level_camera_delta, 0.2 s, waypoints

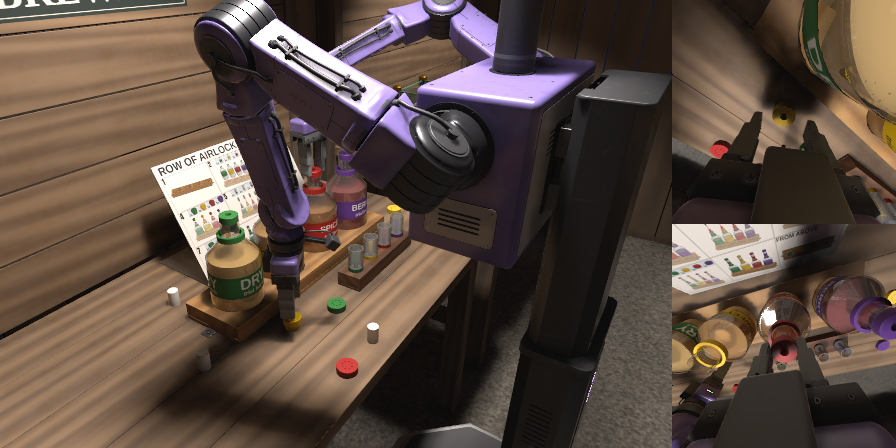R -60 433 1110, 0 100 -1, 63 0 78, 36. L -99 606 819, 0 100 0, 7 0 100, 60. Base. Camera 671, -1 46 89, 100 1 0

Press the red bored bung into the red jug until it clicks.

R500513500500500500490 L500500500 B500500500
